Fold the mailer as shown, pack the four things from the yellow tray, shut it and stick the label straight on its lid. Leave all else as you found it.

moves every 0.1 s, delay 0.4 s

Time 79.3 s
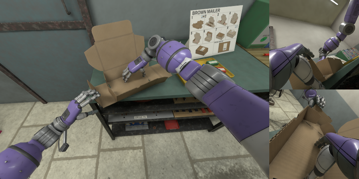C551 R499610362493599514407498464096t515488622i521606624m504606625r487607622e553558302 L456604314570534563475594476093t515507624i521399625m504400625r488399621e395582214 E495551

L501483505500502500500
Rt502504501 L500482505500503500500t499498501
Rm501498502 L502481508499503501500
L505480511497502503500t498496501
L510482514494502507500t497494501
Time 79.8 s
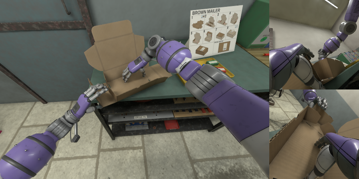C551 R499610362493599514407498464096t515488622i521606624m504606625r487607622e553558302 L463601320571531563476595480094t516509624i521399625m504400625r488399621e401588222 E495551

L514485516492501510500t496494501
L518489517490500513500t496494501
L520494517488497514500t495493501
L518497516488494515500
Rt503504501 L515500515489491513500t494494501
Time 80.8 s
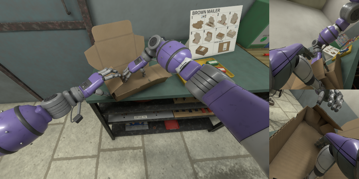C551 R499610362492599514407498464096t515488622i521606624m504606626r487607622e553558302 L474590331554565553454576454092t516507624i521400625m504400625r488399621e387569240 E495551

L500504509492483504500
L501504509492482505500t499496501
Rm501499501 L501504509493482505500
L501506509491486505500t501495501
L500508509488492505500t502494501
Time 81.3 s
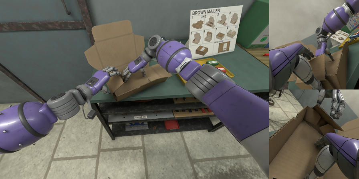C551 R499610362493599514407498464096t515488622i521606624m504606625r487607622e553558302 L474591334532577555464564432092t512507624i521400625m504400625r488399621e388568246 E495551

L499509509486496505500t504496501i498504501m500501500r500505500
L498511508485497504500t505494502i497507501m500503500r500506500
L497511507487497503500
Lt504497501i495506501m500503500
Lt503497501i496506502m499503501r500501500
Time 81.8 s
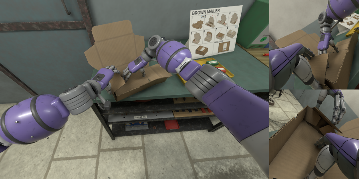C551 R498610362493599514407498464096t515488622i521606624m504606625r487607622e552558303 L474593337513587547476549416094t511506624i524398625m504398625r488399621e395572255 E495551

Lt501499500i498505501r500501500
Rt504503501 Li498505501
Lt501498500
Rm501498501
Lt500499500r500501500
L498507502497499501500
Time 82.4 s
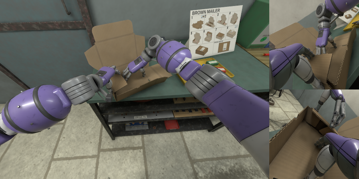C551 R498610362493599514407498464096t515488622i521606624m504607625r487607622e552558303 L473594338510592537476538411091t514505625i523399625m504398625r488405621e397569261 E495551

Rt504504501
Lt500501500i498504501
Li498502501m500502500r500493500
hold
Lt500501500i498502501
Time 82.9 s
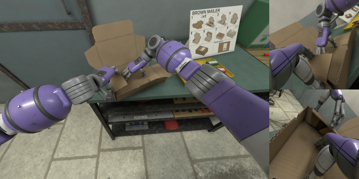C551 R498610362493599514407498464096t515488622i521606624m504606625r487607622e552558302 L473594338509593536476537411091t515504625i523399625m504398625r488406621e397569261 E495551

Li497503501
L499506503
Lm500503501
Rm502499501 L498506503498499500500i496504500
Li496505500m500504501
hold
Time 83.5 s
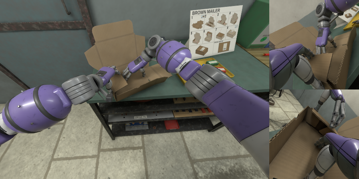C551 R498610362493599514407498464096t515488622i521606624m504606625r487607622e552558302 L473594337509593536476537410094t515506625i523397625m504398625r488399621e397569261 E495551

hold
Lm499504501
Li499503501
hold
Li500503501m498504500
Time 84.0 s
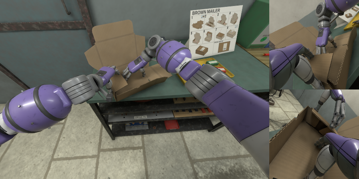C551 R498610362493599514407498464096t515488622i521606624m504606625r487607622e552558302 L473594338509593536476537410092t514506625i520400625m505399625r488399621e397569261 E495551

hold
Rm501499502 Li500502501
Lm499504501
Lm500504501
Li500503501
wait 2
Li500502500
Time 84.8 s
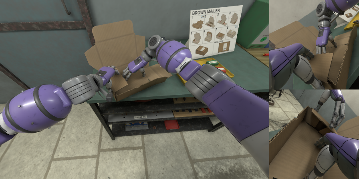C551 R498610362492599514407498464096t515488622i521606624m504606626r487607622e552558302 L473595338509593536476537410092t514506625i520400626m503400625r488399621e397569261 E495551

Rm501499501 Lm501503500
hold
Rm501499500
hold
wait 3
Rm500498501
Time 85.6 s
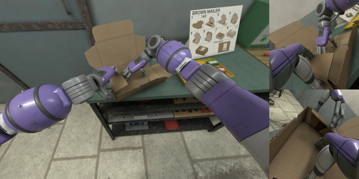C551 R499610362493599514407498464096t515488622i521606624m504606625r487607622e552558302 L473595338509593536476537410092t514506625i521400625m504400625r488399621e397569261 E495551

Lm500503501
hold
Rm501498502
hold
hold
Li499503501
hold
hold
hold
hold
hold
Lm500503500
Li499503500
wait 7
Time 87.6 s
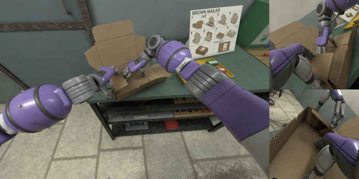C551 R498610362493599514407498464096t515488622i521606624m504606625r487607622e552558302 L473595338509593536476537410092t514506625i521399625m504400625r488399621e397569261 E495551

Rt503504501
hold
Li499502501
hold
hold
Rm501499501 Li499503501
hold
hold
Lm501503501
hold
hold
hold
Li499503500
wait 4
Lm500503500
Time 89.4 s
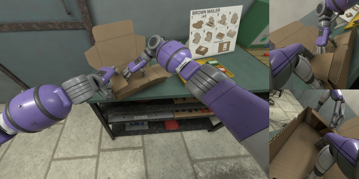C551 R498610362493599514407498464096t515488622i521606624m504606625r487607622e552558302 L473595338509593536476537410092t514506625i521400626m504400626r488399621e397569261 E495551

Li500502501
hold
Lm499504500
hold
L501506502498501500500
L505506504496504501500
L507506505496505501500
L505505504497503500500m501502501
Li501501500
Rm500499501
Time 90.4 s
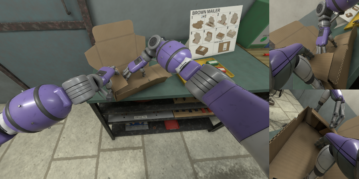C551 R498610362493599514407498464096t515488622i521606624m504606625r487607622e552558302 L473595338509593536476537410091t514506625i521400626m504400625r488399621e398569261 E495551

R500501502500500500500 L500501502500500500500m501500501
Li502500500m502499501
Li502499500m501499500
Rt500502501m500500499 Lm501499500
Rt499502501 Lm500499500
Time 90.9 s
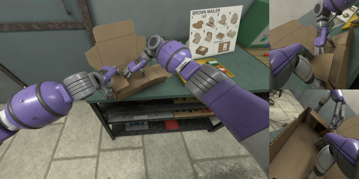C551 R499610362493599514407498464096t515488622i521606624m504606625r487607622e553558302 L474595339509594533473535410090t514506625i520401626m503402625r488399621e398569263 E495551

Rm500501499 Li500498499m500499500
Rt499503500m500501500
Rt499502500 L503505500498501500500i500498499m500499499
Rt499503500 L505509499496503500500
Rt499502500 L502510498492502501500
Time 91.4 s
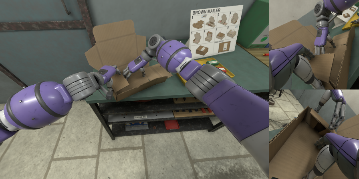C551 R499610362493599514407498464096t517490623i521606624m504606625r487607622e553558302 L474595339509594534473535410091t514506625i521401626m505400626r488399621e398569262 E495551

L496511498488501503500
L489513496484500505500i501501501
L482513494483499506500m500506502
L485509494492498503500m499508503
L493505497503498499500i500503501m498510503
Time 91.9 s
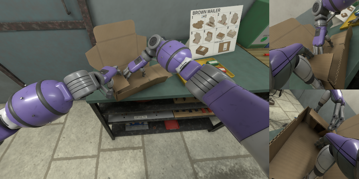C551 R499610362493599514407499464096t516491623i521606624m504607625r487607622e553558302 L475596338510595529471530409095t514506625i521397624m504396624r488399621e399568263 E495551

L499502499510498497500i499502500m498511502r498503501
L502498499513498496500m498512501
L504496499514498495500m498510501e497510486
L505495500514498495500i500499500e498510487
L505498502506499498500m500501500r501499500
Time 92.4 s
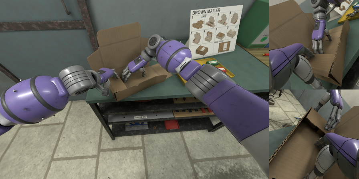C551 R498610362493599514407499464096t515491623i521606624m504607625r487607622e553558302 L470598336506598521471522407094t515506625i522399625m505395625r488398621e397565263 E495551

L505502504495500502500m500499500
L504505506488501504500t501500500m501495499
L503506506486501504500m501495499
L502505504490500503500m501495499
Lm500497500
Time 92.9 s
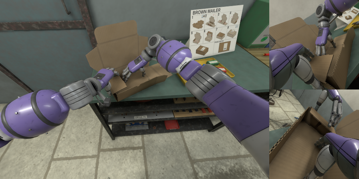C551 R499610362493599514407499464096t515491622i521606624m504607625r487607622e553558302 L473596336511592538475540412089t514507624i521399625m503406626r487399622e396570257 E495551

hold
Rt502501500
hold
Rt502501501
hold
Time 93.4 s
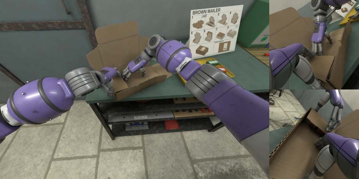C551 R499610362493599514407499464096t514491622i521606624m504607625r487607622e553558302 L474597338507597524473525407093t515507625i521399625m504398625r488399622e399567265 E495551

Rt503501501 Lm500501501
hold
Lm500502501
hold
hold
hold
Rt503501500 Lm500502500
Lm500503500
hold
Rt504501500
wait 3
Lm499503500
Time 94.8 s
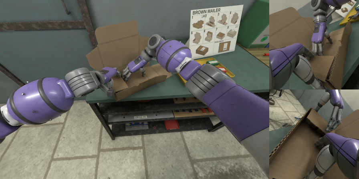C551 R499610362493599514407499463096t515491623i521606624m504607625r487607622e553558302 L474597338507597524473525407093t515507625i521399625m504399625r488399622e399567264 E495551

hold
hold
Lm500503501
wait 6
Lm501503501
hold
hold
L500502500m500503500
hold
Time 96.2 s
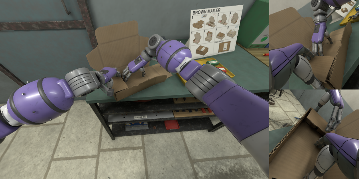C551 R499610362493599514407499463096t516491622i521606624m504607625r487607622e553558302 L474597338507597524473525407092t515507625i521399625m504400625r488399622e399567264 E495551

hold
hold
hold
Lm500502500
hold
hold
hold
hold
hold
hold
Lm500502501
hold
Rt502501500
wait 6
Lm499502500
hold
hold
hold
hold
L500501500499500500500m500502501
hold
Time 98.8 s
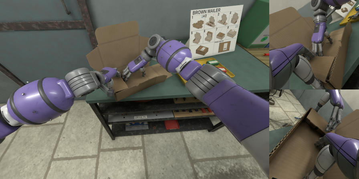C551 R499610362493599514407499464096t516491622i521606624m504607625r487607622e553558302 L474598338507597524473525407092t515507625i521399625m504400625r488399622e399567264 E495551

hold
hold
Lm501502500
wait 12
Rt503500500
hold
hold
hold
hold
hold
hold
hold
hold
hold
hold
hold
Lm500502501
hold
hold
hold
hold
hold
hold
Lm500501500
hold
hold
hold
hold
hold
hold
Lm500502500
hold
hold
hold
hold
hold
hold
hold
hold
hold
hold
Lm499501500
hold
hold
hold
hold
Lm500501501
hold
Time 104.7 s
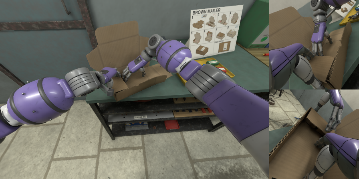C551 R499610362493599514407499464096t516491622i521606624m504607625r487607622e553558302 L474598338507597524473525407092t515507625i521399625m503400625r488399622e399567265 E495551

Lm501501501
hold
hold
hold
hold
Lm500502500
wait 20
Lm500501500
hold
hold
L500501501
hold
hold
hold
hold
hold
hold
hold
hold
hold
hold
hold
hold
hold
hold
hold
Lm500500501
hold
hold
hold
hold
hold
hold
hold
hold
Lm501501500
hold
hold
hold
hold
Lm500502500
hold
hold
L500501500
hold
hold
Lm499502500
hold
hold
hold
hold
